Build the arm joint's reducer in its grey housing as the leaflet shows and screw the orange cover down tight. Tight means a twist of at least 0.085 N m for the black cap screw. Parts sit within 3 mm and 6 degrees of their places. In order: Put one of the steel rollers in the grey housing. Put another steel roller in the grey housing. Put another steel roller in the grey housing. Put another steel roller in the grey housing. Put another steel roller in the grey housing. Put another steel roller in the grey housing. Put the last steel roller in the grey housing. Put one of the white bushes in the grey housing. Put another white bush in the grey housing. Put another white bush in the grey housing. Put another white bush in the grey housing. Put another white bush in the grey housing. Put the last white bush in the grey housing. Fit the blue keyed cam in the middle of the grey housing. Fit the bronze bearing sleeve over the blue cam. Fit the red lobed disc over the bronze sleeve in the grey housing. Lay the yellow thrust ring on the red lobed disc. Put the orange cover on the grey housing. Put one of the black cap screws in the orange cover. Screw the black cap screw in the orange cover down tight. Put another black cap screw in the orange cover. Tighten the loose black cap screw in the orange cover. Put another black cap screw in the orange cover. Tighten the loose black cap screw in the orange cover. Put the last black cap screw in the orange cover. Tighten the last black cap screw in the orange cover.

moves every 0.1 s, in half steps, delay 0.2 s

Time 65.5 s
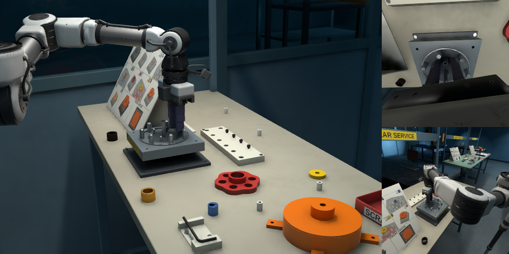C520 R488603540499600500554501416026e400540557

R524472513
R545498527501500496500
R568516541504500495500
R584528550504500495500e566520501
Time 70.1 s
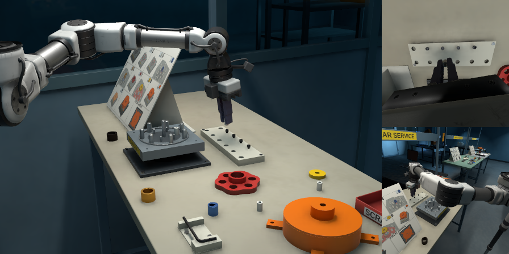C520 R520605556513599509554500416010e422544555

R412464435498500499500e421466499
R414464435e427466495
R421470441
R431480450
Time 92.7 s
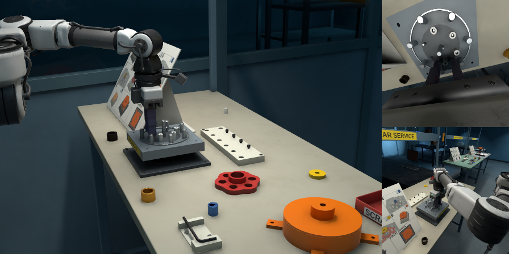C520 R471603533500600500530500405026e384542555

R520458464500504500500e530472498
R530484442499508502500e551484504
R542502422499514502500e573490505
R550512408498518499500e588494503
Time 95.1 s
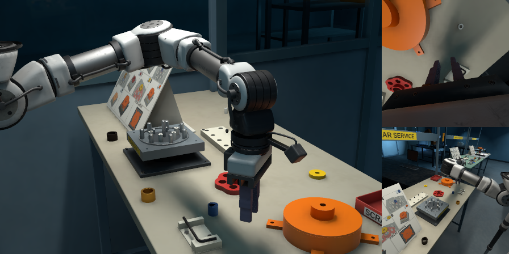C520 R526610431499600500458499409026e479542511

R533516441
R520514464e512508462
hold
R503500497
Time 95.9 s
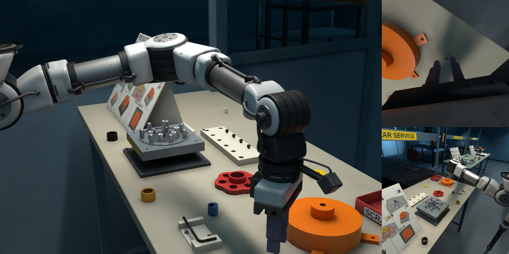C520 R534614415500600500454500411026e487547492

R497542497
R499536498
R500522500
hold
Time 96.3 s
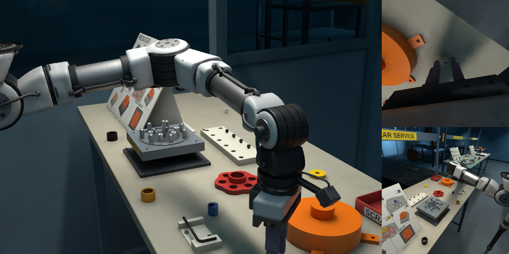C520 R534620415500600500454500411026e488550492

hold
R500500500500500500480
hold
hold
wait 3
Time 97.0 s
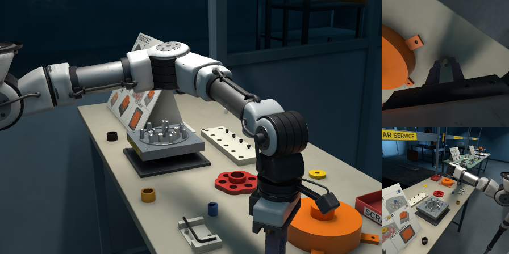C520 R534622415500600500454500411026e488552492

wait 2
R500498500
R496480505
R491462516e490472520
R480458544e481466547
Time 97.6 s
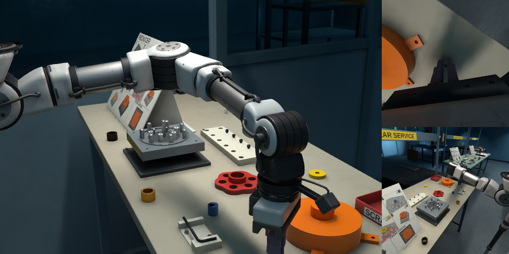C520 R534622415500600500454500411010e488552492

R468468572e470468573
R456476592e458476594
R452476599e451480596
R451476603e443480596
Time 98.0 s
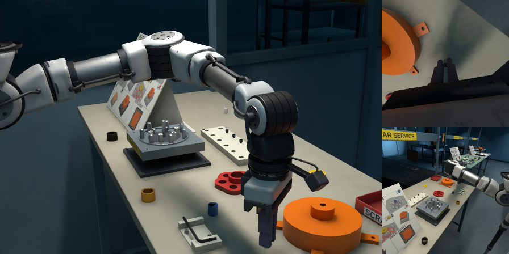C520 R530615423500600500454500411010e484546500

R451478603e435478594
R451478603e430480589
R451478603e425484585
R451478603e417486583
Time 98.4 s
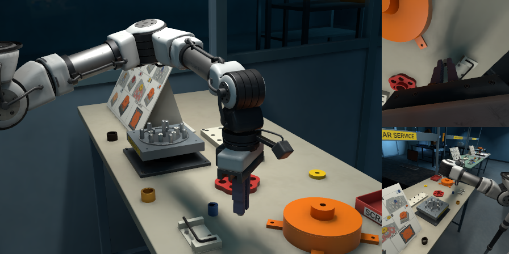C520 R520610443501600500454500411010e473542520

R451478603e413488576
R451478603e408490570
R451478603e404492565
R451478603500500500500e399494559
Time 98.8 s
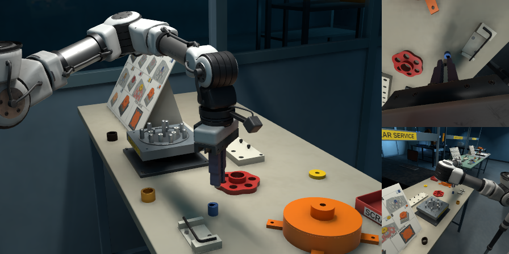C520 R510606464501600500454500411010e457539536

R451478603e397494551
R452478601e395496544
R452478601e397502536
R451478603e395502529
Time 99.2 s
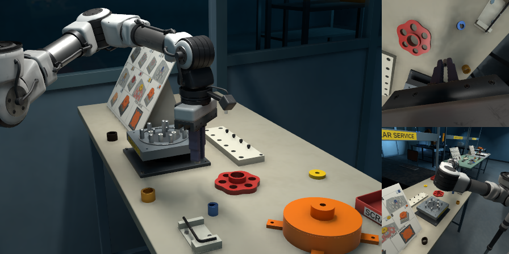C520 R500601485501600500454500411010e436538549

R451478603e397500522
R451478603e398504516
R452478601e404508511
R452478601e407510506
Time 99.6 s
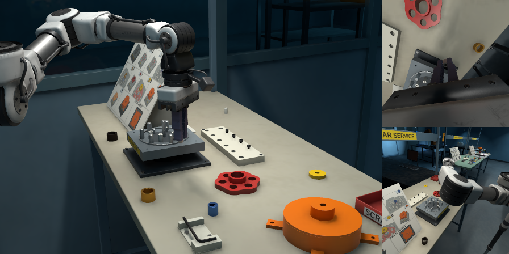C520 R490597505501600500454500411010e415538555

R452478601e415508500
R454484599e420510497
R456494592e431514496
R465516574e449518496
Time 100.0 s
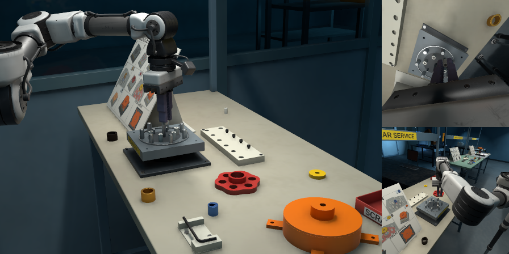C520 R480592526501600500454500411010e395540557

R476534551500502500500e465522499
R488546528
R495546511500500500500
R498532501
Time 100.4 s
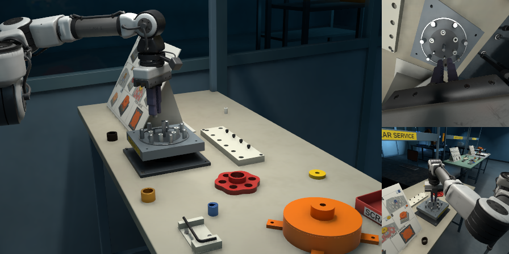C520 R473594541501600500453500411010e384543556

hold
hold
hold
R500502500
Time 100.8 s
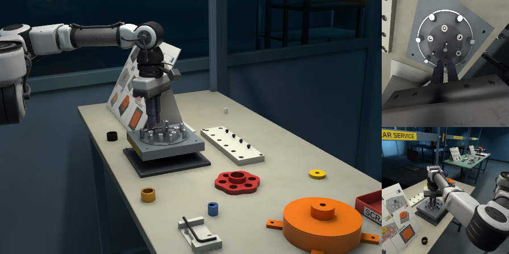C520 R472601542501600500453500411010e383547556

R500506500501500502500
R501510498503500503500
R501510498
R500510500
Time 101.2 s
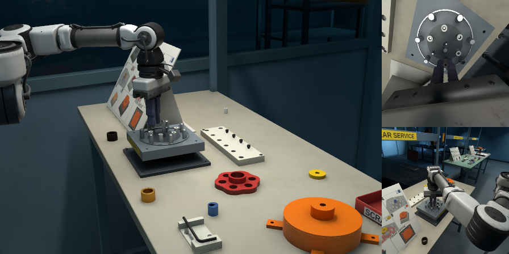C520 R472601542500600500453500411010e383547556

R500510500
R500512500
R500512500
R500510500
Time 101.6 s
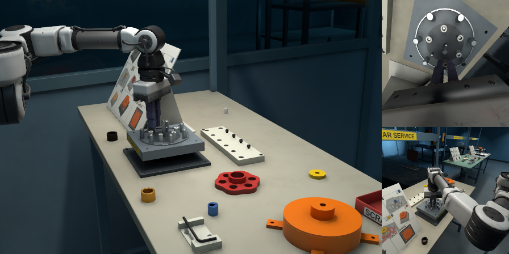C520 R472604542500600501454501411010e384548557

R500510500
R500508500
R500506500
hold
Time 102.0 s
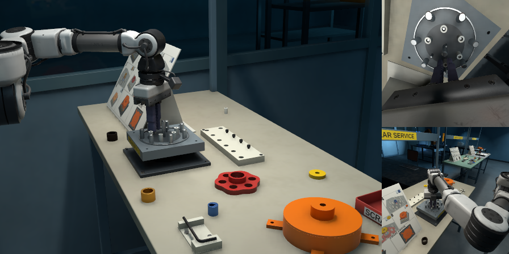C520 R472606542500600501454501411010e384549557

hold
R500502500500500500510
R500502500500500500506
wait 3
R500500500
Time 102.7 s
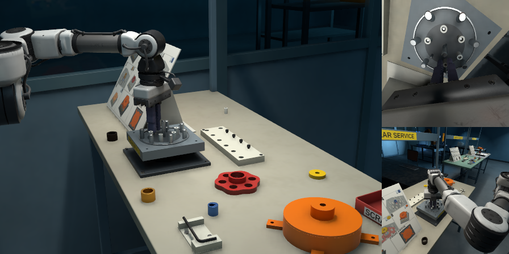C520 R472606542500600501454501411013e384549557

R500492500
R500478500e499484498
R504460501e503474497
R512444503e511468497
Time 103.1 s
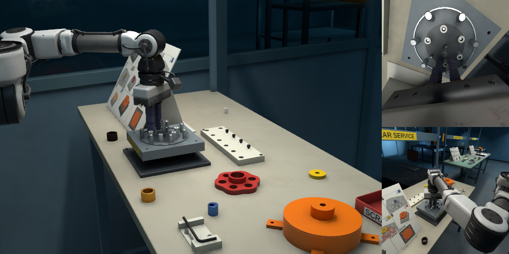C520 R472605542500600501453501411016e384549557

R530444504e529470500
R552456508
R573476512
R591494515498500499500
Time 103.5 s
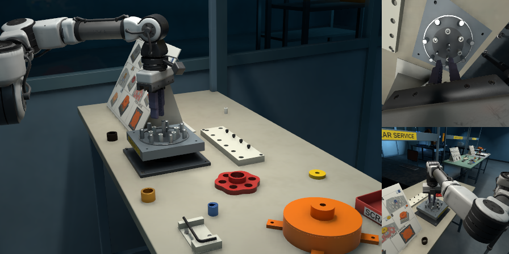C520 R476595543500600501454501411016e386544556

R600512515e595504503
R602524515e598508498
R602534515e593514494
R600544515e589524491
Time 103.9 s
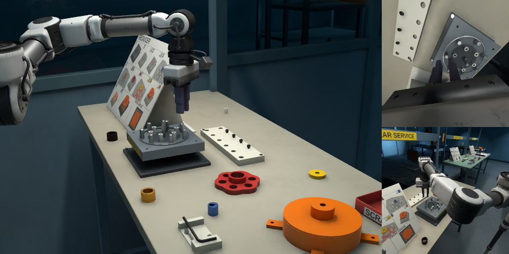C520 R494594546499600500453499411016e403543557

R593552515501500498500e586530488
R586554513e576532486
R572548511e566530485
R552540508e547526488
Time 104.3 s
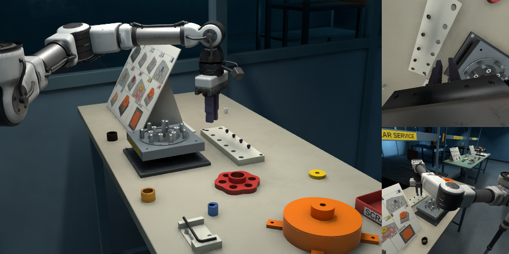C520 R514603549500600499454499411016e422547556

R531528506e531518492
R514516504e511506497
hold
hold
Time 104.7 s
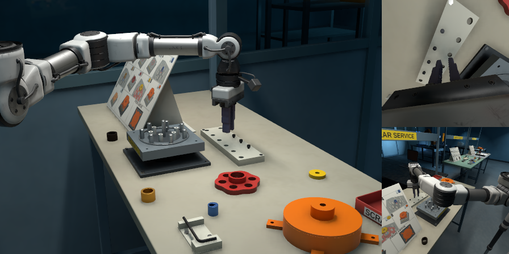C520 R523610550500600500454500411016e433552553

hold
R500498500
R500488500e500490500
R500472500e500474500
R500456500e500458500
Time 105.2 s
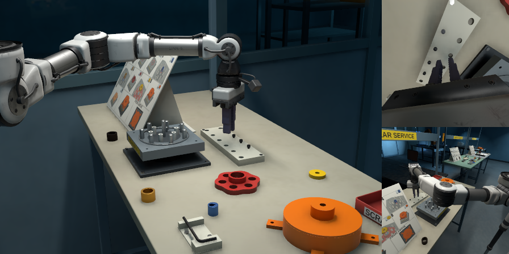C520 R523611550500600500454500411016e433552553

R500450500e500452500
R500454500e500452500
R500466500e500460500
R500482500
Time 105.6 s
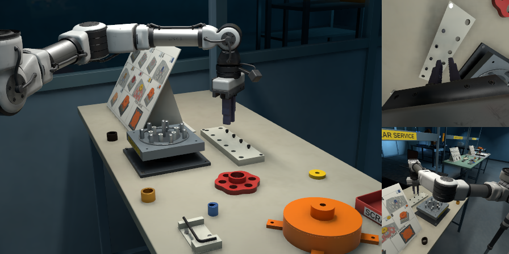C520 R523603550500600500454500411016e433545553

hold
hold
hold
hold
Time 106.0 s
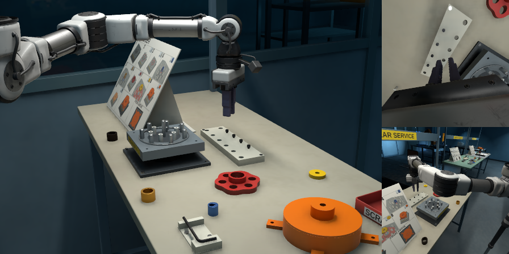C520 R523598550500600500454500411016e433540553

B500501500
B501504500
B502509500
B504514500
B505519500
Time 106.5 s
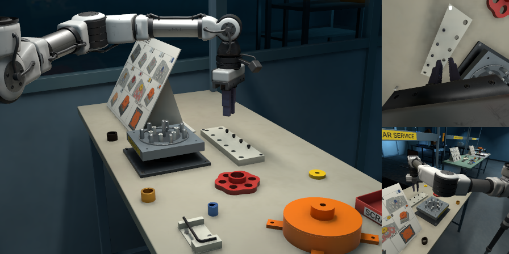C520 R523598551500600500454500411016e433540553

B506524500
B507528500
B508532500
B509536500
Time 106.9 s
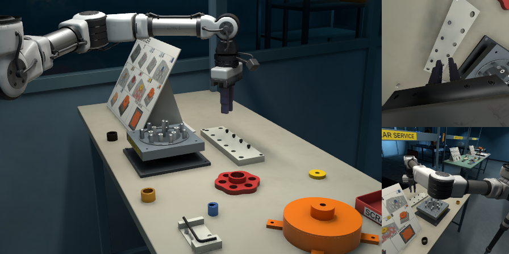C520 R522598558500600500454500411016e432540561

B510539500
B511541500
B512543501
B512545500
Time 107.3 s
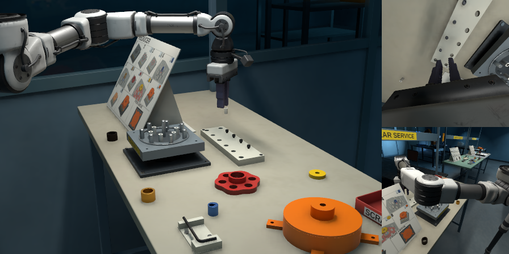C520 R520598572500600500454500411016e430540575

B512547500
B512547500
B512547501
B512546500
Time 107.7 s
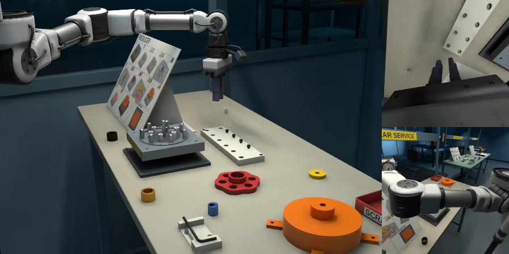C520 R517598591500600500454500411016e427540593

B511545500
B511543500
B510540500
B510537500
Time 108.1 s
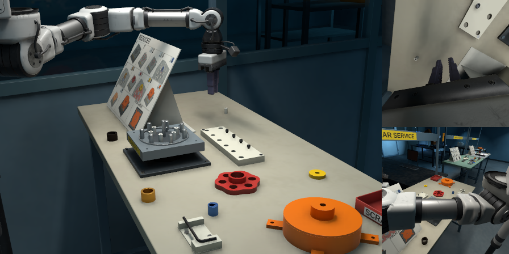C520 R514598610500600500454500411016e424540612

B509534500
B508530500
B506526500
B505522500
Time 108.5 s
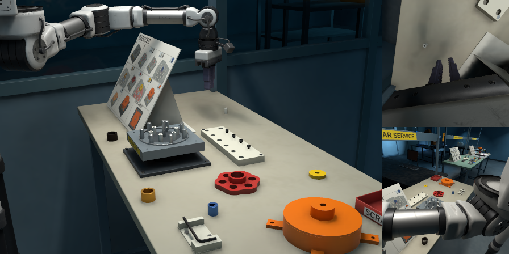C520 R512598626500600500454500411016e422540628

B504517500
B504512500
B502507501
hold
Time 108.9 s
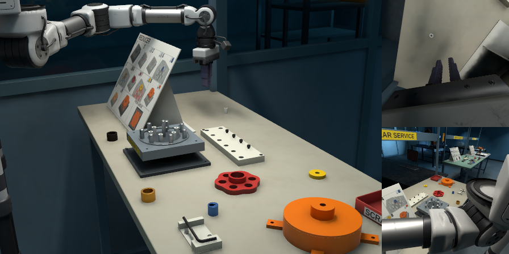C520 R510598635500600500454500411016e420540638

hold
hold
hold
hold
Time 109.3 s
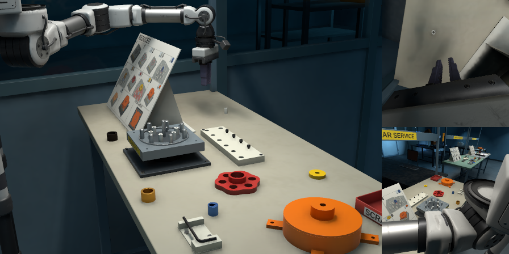C520 R510598637500600500454500411016e420540640

hold
hold
R519502497500500500509
R539506494
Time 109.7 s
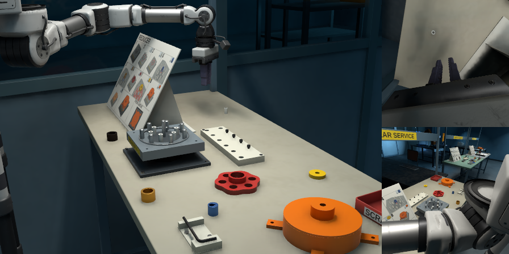C520 R510598637500600500454500411016e420540640

R559508489
R567510489
R561512490
R546514492
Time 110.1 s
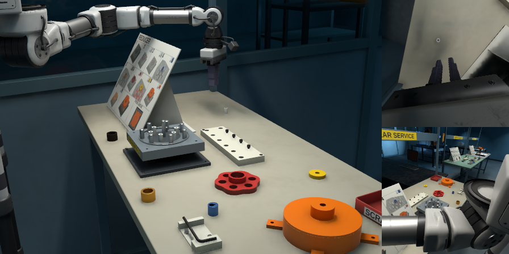C520 R518599636500600500454500411020e426541637

R524508496
R509502498
hold
R500500500
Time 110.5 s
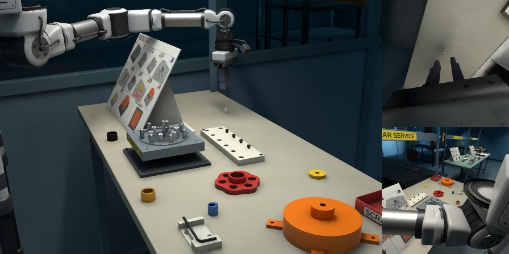C520 R526601635500600500454500411025e436543632

hold
Re501478498
Re504452493
Re505440489
R500500500e509438484
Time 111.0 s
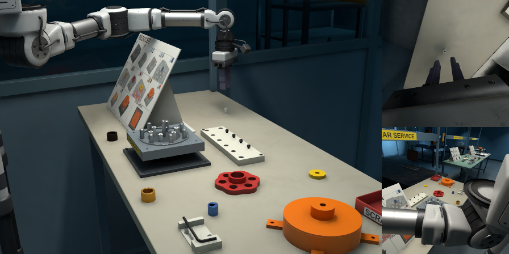C520 R526601635500600500454500411025e436542632

Re509442482
R499500502499500502500e511444476
Re514448473
Re515446469
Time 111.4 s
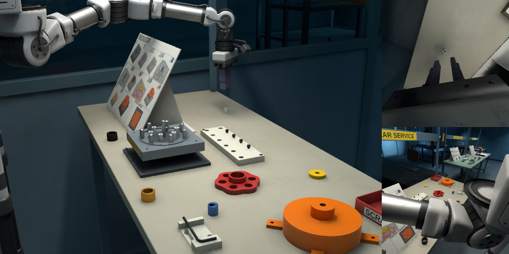C520 R526601635500600500454500411025e437530629

R498500499e515448467
Re509460474
hold
hold
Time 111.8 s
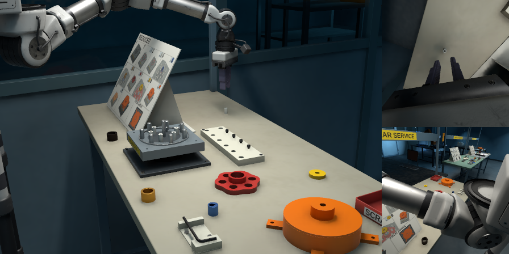C520 R526601635500600500454500411025e440519623

hold
R502516501
R502534501e500532515
R502556499e496554524
R502566501e497566526
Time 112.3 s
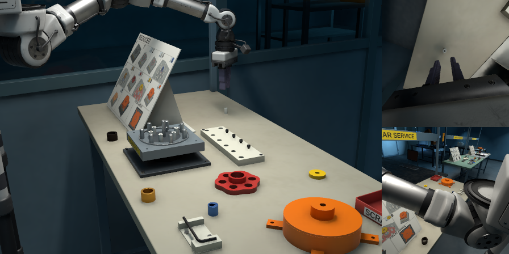C520 R526602635500600500454500411025e441518621

R504568499501500498500e500564521
R504562499
R502550499
R500536500
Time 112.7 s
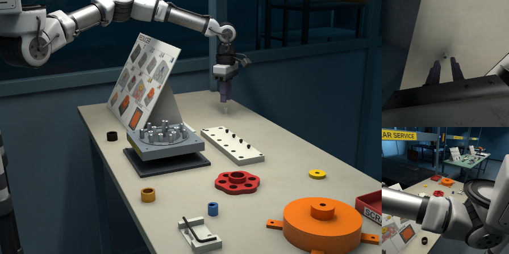C520 R527616635500600500454500411025e441532626

R500518500
hold
R500500500
R500500500500500500481
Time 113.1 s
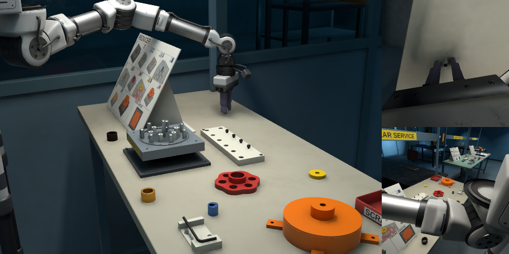C520 R527622635500600500454500411025e442535627

hold
hold
hold
hold
hold
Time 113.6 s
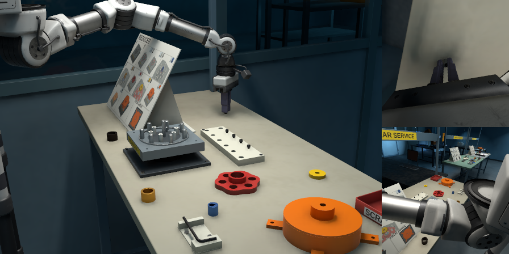C520 R527622635500600500454500411011e442535627

R500496500
R500480494
R500462484
R503460453500502500500e500466492
R503468422500508500500e504462487
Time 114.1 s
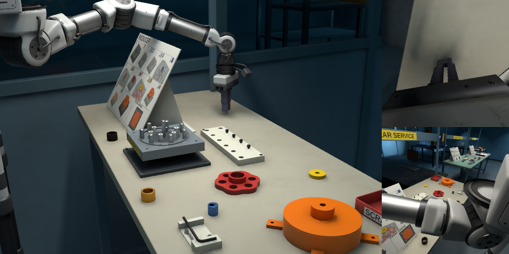C520 R527620634500600500454500411010e442534627

R505478398500516500500e511468482
R503482391500520500500e516472480
R504486387499522502500e517476476
R505490385499524502500e522482473
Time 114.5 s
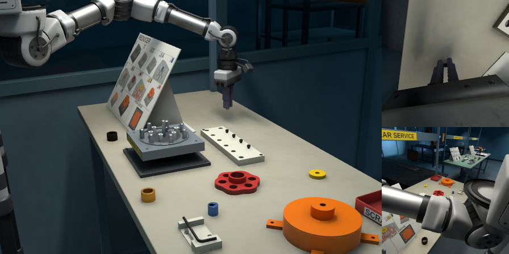C520 R528614618501600500447501415010e442527624

R505494385500526500500e525500478
R505498385498526499500e526514482
R504498387498524499500e529512477
R506498390500524500500e534502466
